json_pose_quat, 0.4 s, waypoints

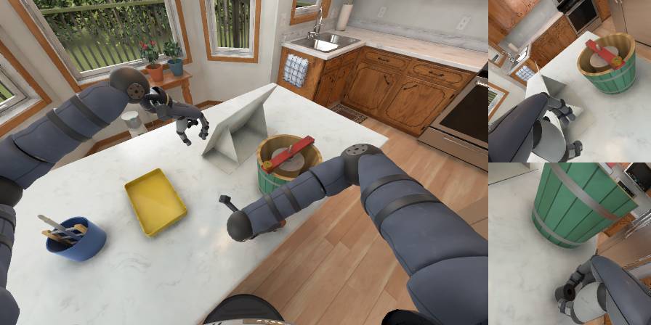R 386 -76 33, 0 0 -100, 61 -79 0, 11, tips 16 30 124, 16 66 125, 6 45 62, -11 42 56, -22 42 51. L 569 134 293, 0 0 -100, -64 77 0, 34, tips 15 -23 124, 23 -71 126, 6 -71 126, -10 -40 67, -22 -39 60. Base. Head -2 48. Camera 129 -2 662, 67 -2 -74, -4 -100 0
{"right": {"position": [0.386, -0.076, 0.033], "rotation": [0.000, 0.946, 0.323, 0.001], "gripper": 0.011, "thumb": [0.016, 0.030, 0.124], "index": [0.016, 0.066, 0.125], "middle": [0.006, 0.045, 0.062], "ring": [-0.011, 0.042, 0.056], "little": [-0.022, 0.042, 0.051]}, "left": {"position": [0.569, 0.134, 0.293], "rotation": [0.001, -0.341, 0.940, 0.001], "gripper": 0.034, "thumb": [0.015, -0.023, 0.124], "index": [0.023, -0.071, 0.126], "middle": [0.006, -0.071, 0.126], "ring": [-0.010, -0.040, 0.067], "little": [-0.022, -0.039, 0.060]}, "base": [0.000, 0.000, 0.000], "head": [-0.037, 0.837]}

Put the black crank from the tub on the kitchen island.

{"right": {"position": [0.386, -0.077, 0.022], "rotation": [0.000, 0.947, 0.321, -0.001], "gripper": 0.000, "thumb": [0.017, 0.049, 0.118], "index": [0.018, 0.046, 0.119], "ring": [-0.011, 0.043, 0.056], "little": [-0.022, 0.041, 0.051]}, "left": {"thumb": [0.015, -0.022, 0.124], "index": [0.023, -0.072, 0.126], "middle": [0.006, -0.072, 0.125], "little": [-0.021, -0.039, 0.059]}}
